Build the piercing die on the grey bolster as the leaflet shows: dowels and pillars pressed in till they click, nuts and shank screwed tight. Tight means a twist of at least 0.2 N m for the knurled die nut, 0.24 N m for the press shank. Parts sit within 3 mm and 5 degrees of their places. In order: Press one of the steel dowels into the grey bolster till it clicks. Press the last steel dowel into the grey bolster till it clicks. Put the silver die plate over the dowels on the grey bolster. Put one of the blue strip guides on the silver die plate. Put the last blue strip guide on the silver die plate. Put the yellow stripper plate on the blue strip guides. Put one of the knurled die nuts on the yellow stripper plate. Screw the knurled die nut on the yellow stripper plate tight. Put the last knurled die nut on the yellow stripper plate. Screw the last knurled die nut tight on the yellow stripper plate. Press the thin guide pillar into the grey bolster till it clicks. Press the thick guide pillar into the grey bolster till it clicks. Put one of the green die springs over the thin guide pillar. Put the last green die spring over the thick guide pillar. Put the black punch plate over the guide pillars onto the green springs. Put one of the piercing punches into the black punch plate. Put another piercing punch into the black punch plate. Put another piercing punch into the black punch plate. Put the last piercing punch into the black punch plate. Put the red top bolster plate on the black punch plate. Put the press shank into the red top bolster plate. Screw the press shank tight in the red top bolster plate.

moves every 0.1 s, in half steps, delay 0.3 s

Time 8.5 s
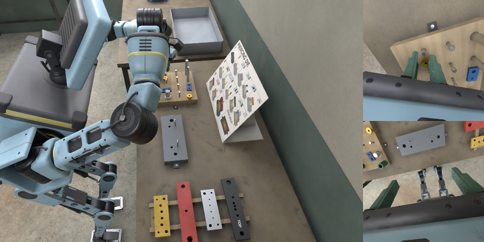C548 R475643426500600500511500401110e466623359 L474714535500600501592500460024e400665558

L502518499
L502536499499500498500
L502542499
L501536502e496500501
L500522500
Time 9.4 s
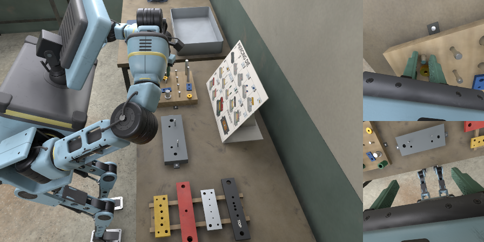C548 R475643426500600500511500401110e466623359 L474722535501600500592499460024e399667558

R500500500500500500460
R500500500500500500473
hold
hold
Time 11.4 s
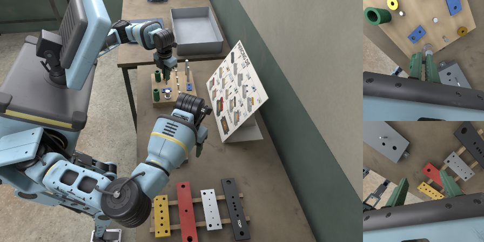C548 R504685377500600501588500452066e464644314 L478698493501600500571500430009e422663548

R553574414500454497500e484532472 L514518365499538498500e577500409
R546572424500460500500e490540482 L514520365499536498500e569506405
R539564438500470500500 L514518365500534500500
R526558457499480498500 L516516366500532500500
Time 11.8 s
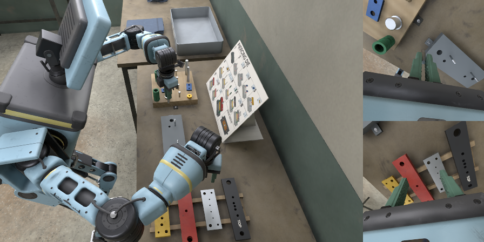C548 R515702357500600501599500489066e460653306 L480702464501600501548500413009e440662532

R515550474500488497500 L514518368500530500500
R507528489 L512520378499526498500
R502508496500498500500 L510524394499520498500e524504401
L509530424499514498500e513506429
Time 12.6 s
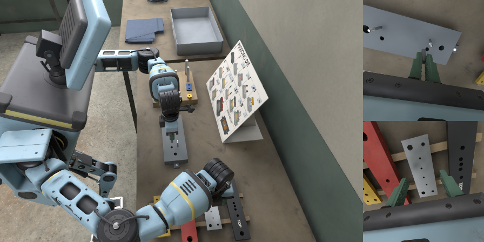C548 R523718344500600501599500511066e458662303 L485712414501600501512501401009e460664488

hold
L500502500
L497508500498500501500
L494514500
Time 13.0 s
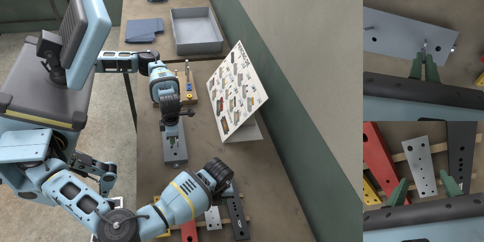C548 R523718345500600501599500511066e459662303 L485714413502600500511500401009e460666486

L496516501
L498518501
L500520500
L500520500
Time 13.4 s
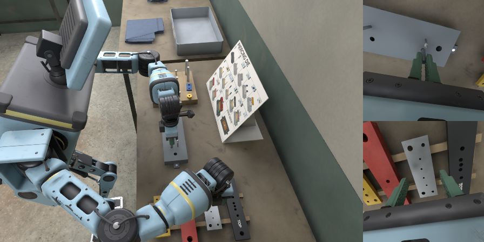C548 R523718345500600501599500511066e459662303 L485716413501600500511499401009e460667486

L500522500
L500526500
L500528500
L500530500
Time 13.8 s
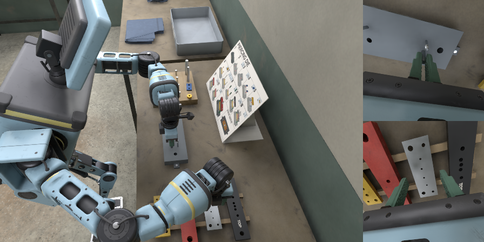C548 R523718345500600501599500511066e459662303 L484719413501600500511499401009e460669486

L500536500
L500542500
L500540500
L498530501
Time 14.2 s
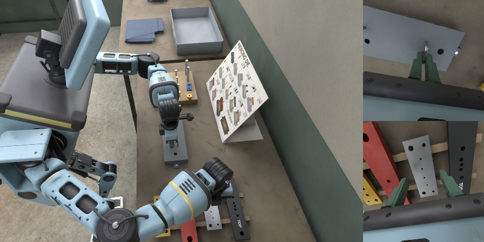C548 R523718345500600501599500511066e459662303 L484720413502600499511499401009e460670486

L498518501
L500508500
L500506500
hold
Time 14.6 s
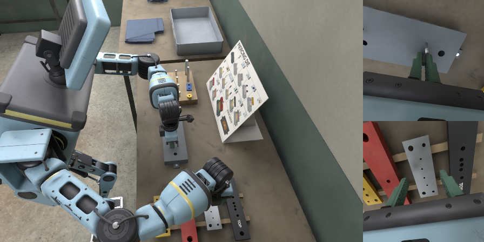C548 R523718345500600501599500511066e459662303 L485722413502600499511499401009e460671486

hold
hold
L500500500
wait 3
L500500500500500500511
hold
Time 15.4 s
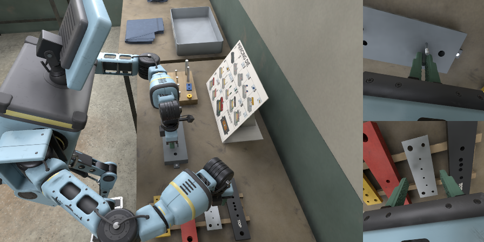C548 R523718345500600501599500511066e459662303 L485722413501600500511499401009e460671486

hold
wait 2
L500486500
L499468498
L499458498
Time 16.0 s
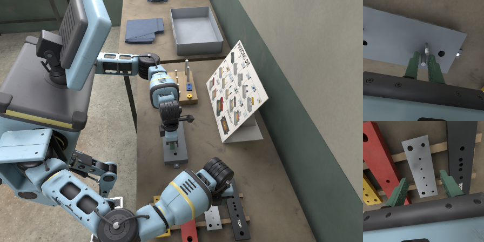C548 R523718345500600501599500511066e459662303 L485722413501600500511499401020e460671486

L497458500
L499472498498500501500
L500490500
hold
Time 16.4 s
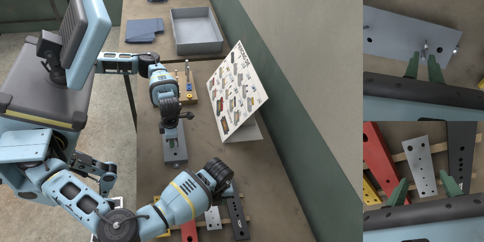C548 R523718345500600501599500511066e459662303 L485717413501600500511499401020e460669486

hold
L500504500500500500481
L500508500
L500514500
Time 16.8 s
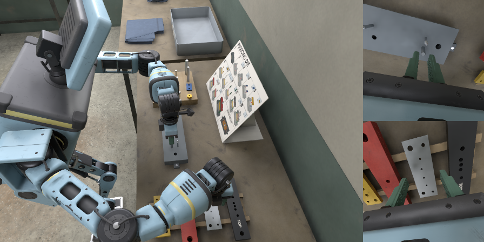C548 R523718345500600501599500511066e459662303 L484713413501600499511499401020e460667486

L500518500
L500520500
L500518500
L500522500
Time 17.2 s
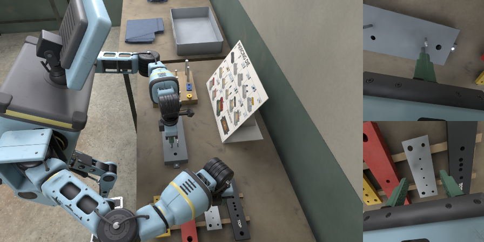C548 R523718345500600501599500511066e459662303 L484715413501600499511499401000e460668486

L500530500501500502500
L500540500
L500546503
L500544503
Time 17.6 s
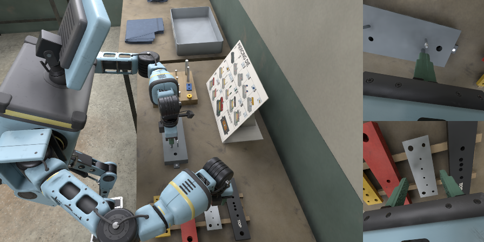C548 R523718345500600501599500511066e459662303 L484716413501600499511498401000e460669486

hold
L501532502
L501518502
L501506502e502494499
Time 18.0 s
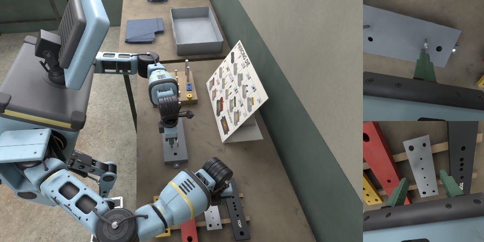C548 R522718345500600501599500511066e459662303 L484717412502600499511499401000e460669486

L500496500
L500494500
hold
hold
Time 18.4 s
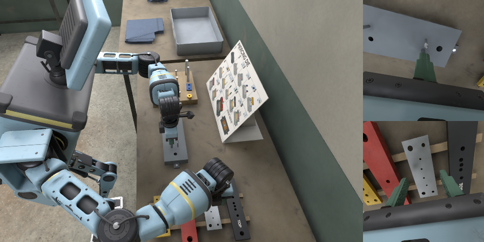C548 R523718345500600501599500511066e459662303 L484717413500600500511500401000e460669486

hold
L497484531500506500524
L495470565500512500500
L493472600500520500500
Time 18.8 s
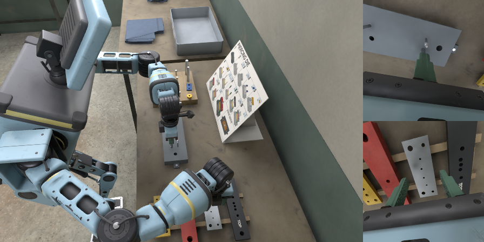C548 R523718345500600501599500511066e459662303 L484716413500600499511499401000e460668486

L488484622500532500500
L486490632500540500500e457490620
L486492632501546502500
L486490632501550502500
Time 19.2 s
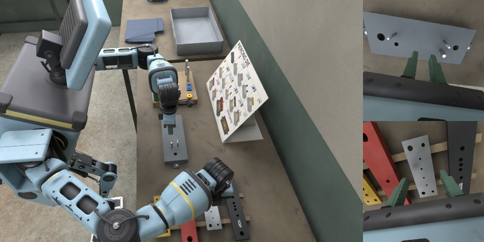C548 R523718345500600501599500511066e459662303 L483711428501600499500499400024e458666498

L487492634501552502500
L487490634501552502500
L487492634501554502500
L486492632500554500500e415488579
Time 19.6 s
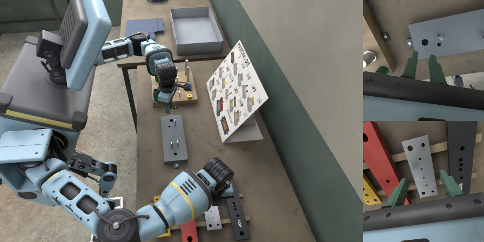C548 R523718345500600501599500511066e459662303 L481709457501600499465500406024e447665523

L487490631500552500500e413486571
L487490634501548502500e416488558
L487492631501544502500
L488504620500536500500
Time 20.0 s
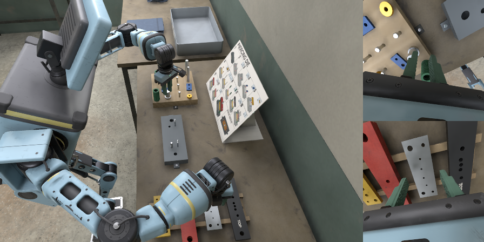C548 R523718345500600501599500511066e459662303 L478707486501600499432500427024e430664542

L490518603500528500500
L493532569503518500500
L497542537503510500500
L499530514
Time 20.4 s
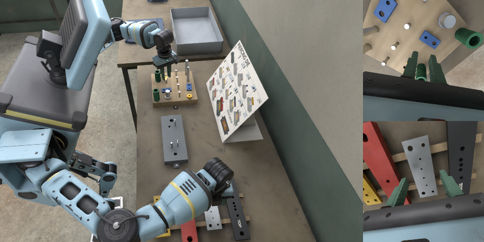C548 R523718345500600501599500511066e459662303 L476707513501600499414500450024e412663553

L500512503
hold
hold
L500520500
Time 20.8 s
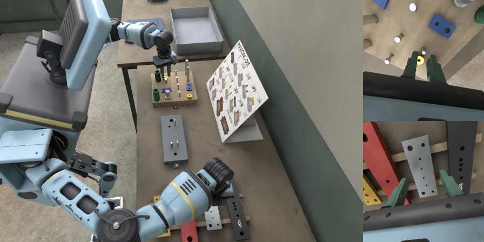C548 R523718345500600501599500511066e459662303 L475713520501600500410501456024e406664556

L499538498
L499544498
L500536500
L500522500
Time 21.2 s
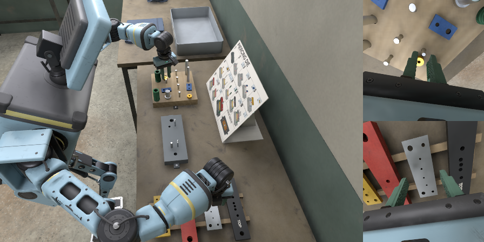C548 R523718345500600501599500511066e459662303 L475716520501600501410501456024e406665556

hold
hold
hold
L500500500499500498476
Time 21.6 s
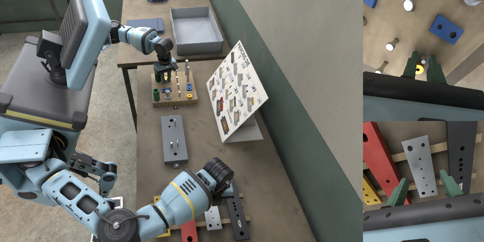C548 R523718345500600501599500511066e459662303 L475722520501600500410501455024e406667555

hold
hold
hold
L500488500
L500470500
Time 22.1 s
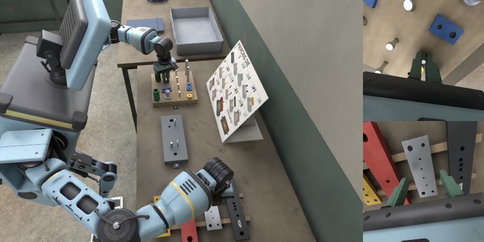C548 R523718345500600501599500511066e459662303 L475722520501600500410501455009e406667556

L502450499e503480500
L502434496501498502500e507474499
L504424473501488502500
L507420437498474501500
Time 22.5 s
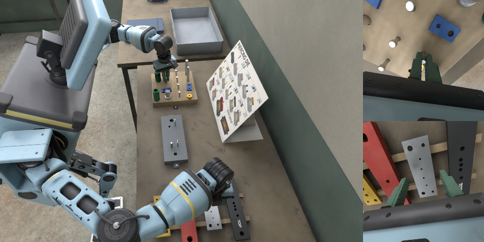C548 R523718345500600501599500511066e459662303 L475718520501600500410501455008e406667556

L510436403498460501500
L510466379500448500500
L511488368500440500500e585492449
L513494363500434500500e587490442
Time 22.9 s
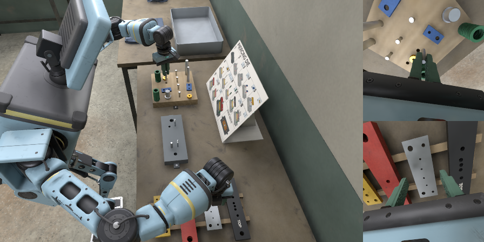C548 R523718345500600501599500511066e459662303 L476702511501600500417501444008e411662554

L513496363500432500500e590492430
L511498365498432501500e586496422
L513496366497434500500e580492415
L513504366500438500500e574496408
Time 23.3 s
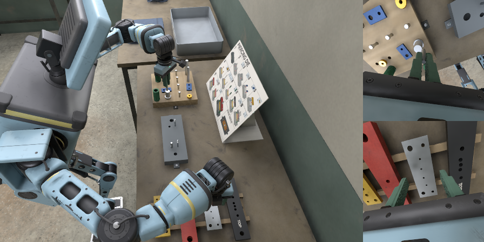C548 R523718345500600501599500511066e459662303 L478699482501600500450501413008e428660544

L512520380499446498500e561504412
L508552407499458498500
L505568441499472498500
L502568472
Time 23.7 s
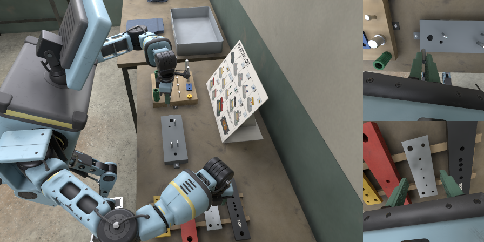C548 R523718345500600501599500511066e459662303 L480699454500600500494500400008e446658525

L501550492
L500524500500500500500
hold
hold
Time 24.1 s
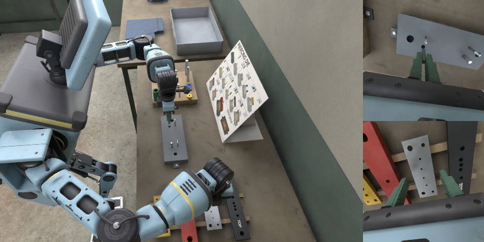C548 R523718345500600501599500511066e459662303 L481713442500600499511499401008e452665514

L501506502
L501514502
L500520503
L501522502
L500522500
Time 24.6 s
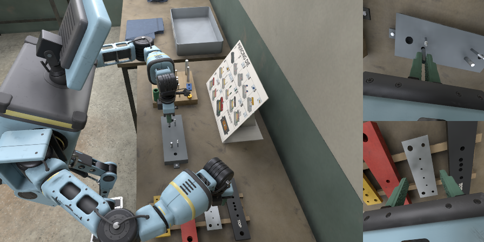C548 R523718345500600501599500511066e459662303 L481715442500600499511499401008e452667514

L500522500
hold
L500514500500500500500
hold
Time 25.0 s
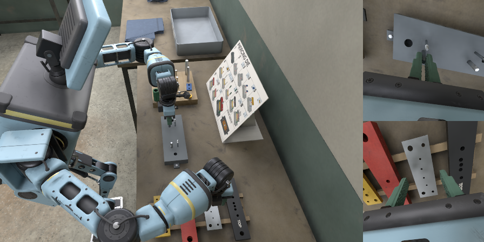C548 R523718345500600501599500511066e459662303 L481718443501600499511499401008e452669514

hold
L500500500
hold
hold
hold
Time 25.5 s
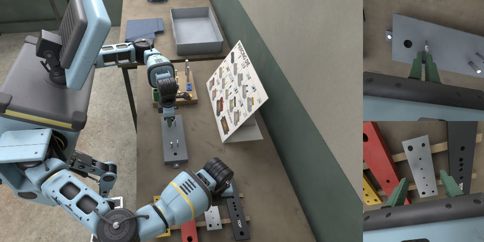C548 R523718345500600501599500511066e459662303 L481720443501600499511499401008e452670514

L500500500500500500511
hold
hold
hold
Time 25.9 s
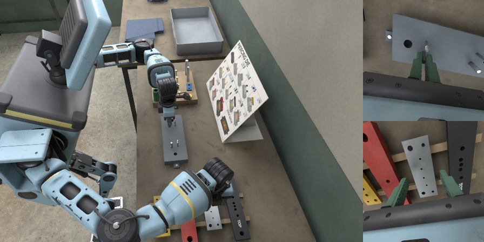C548 R523718345500600501599500511066e459662303 L481720443501600499511499401010e452670514

L500498500
L500480500
L500456500
L499460498
L499484498
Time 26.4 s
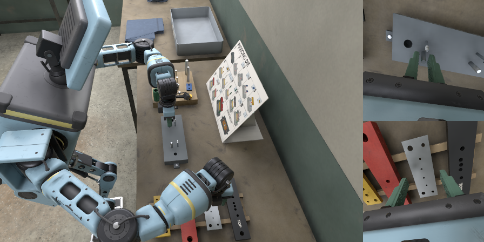C548 R523718345500600501599500511066e459662303 L481719443501600499511499401019e452669514

hold
hold
L500504500500500500481
L500508500
L500514500
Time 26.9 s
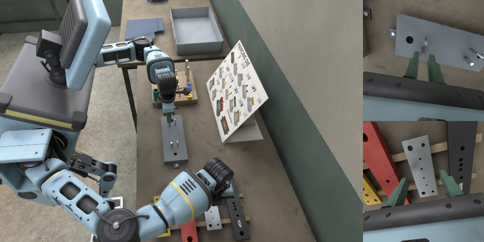C548 R523718345500600501599500511066e459662303 L481713442501600499511499401019e452666514

L500518500
L500520500
L498524501
L500530503
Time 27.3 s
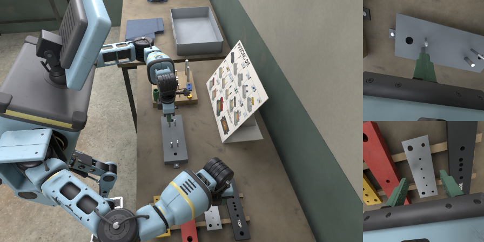C548 R523718345500600501599500511066e459662303 L481715442501600499511499401000e452667514

L500538503
L498546501501500502500
L498550501
L500546503
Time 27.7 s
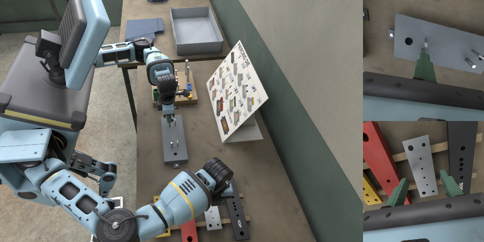C548 R523718345500600501599500511066e459662303 L481716442502600499511499401000e452668514

L500544503
L500532503
L500518503
L501506502
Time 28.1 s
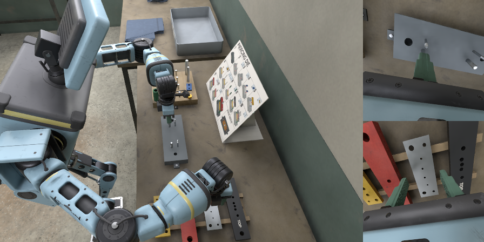C548 R522718345500600501599500511066e459662303 L481717442502600499511499401000e452669514

L501498502
L501496502
L500496500
hold
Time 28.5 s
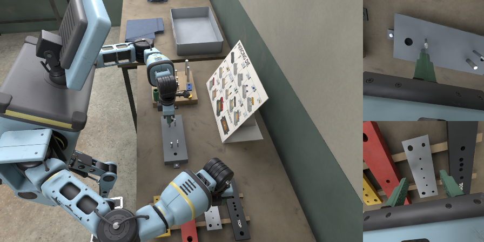C548 R523718345500600501599500511066e459662303 L481717442501600500511500401000e452669514

hold
R499524496499500498500
R498546494
R497554497 L500500500
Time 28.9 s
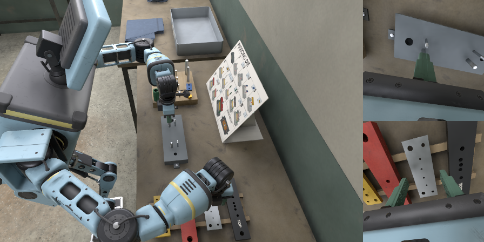C548 R523718345500600501599500511066e459662303 L481716443501600500511500401000e452669514

R499546498
R498528501
hold
hold
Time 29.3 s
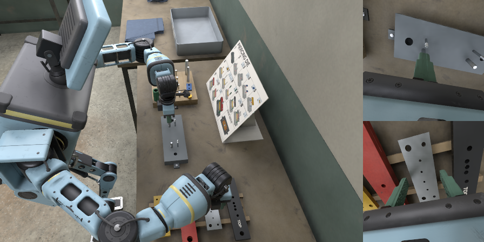C548 R523725344501600500599499511066e458665302 L481716442501600500511500401000e452669514

hold
R500500500500502500460 L498476525500500500540e491480521
R498496501500502500460 L494456555500498500540e476470549
R493474514500500500460 L491458591500496500537e458476572
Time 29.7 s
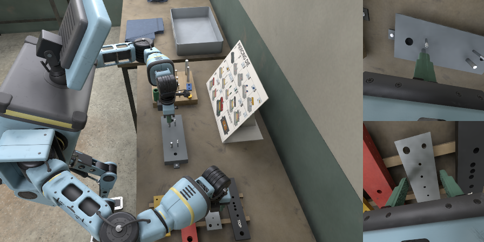C548 R522729344501600500599499511066e458667302 L481716443501600500511500401000e452668514

R486454533500500500460 L488476620500494500500e437488593
R475440566500500500490 L487484634500494500500
R461442593500500500490e518476524 L484486636498494501500
R454456604500498500490e523480533 L484490636498494501500
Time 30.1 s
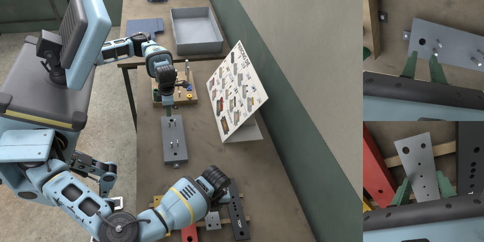C548 R522728344500600500599500510052e458666302 L480710453501600500512500401034e447664523

R456464606e525484539 L486494632501494502500
R453470605500500500500e527488545 L487514618
R453468605e528488552 L489536596502496499500
R454470607e528488558 L493552560
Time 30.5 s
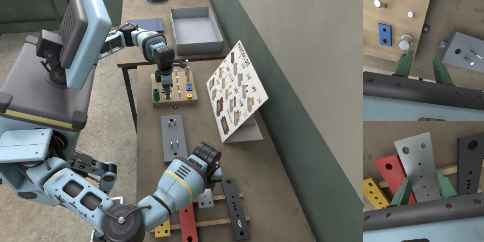C548 R515717362501600500599499510052e461662307 L478706482501600499517499401042e429663543

R454468607e528486568 L498552528
R454470604e527486572 L498536507501500502500
R454470604e525484579
R453472605e521482584
